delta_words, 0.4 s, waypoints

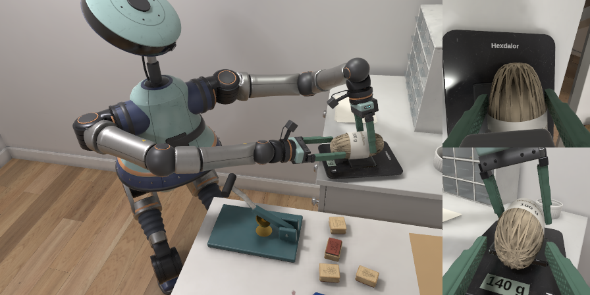R 274 704 919, 96 17 21, 21 0 -98, 72. L 371 708 924, 16 94 -29, 7 -30 -95, 69. Camera 816, -6 59 81, 100 10 0

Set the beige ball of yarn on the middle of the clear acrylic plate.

R left 47 up 36 away 13 ccw 1 open 8 L left 1 up 8 away 2 tipaway 0 open 11
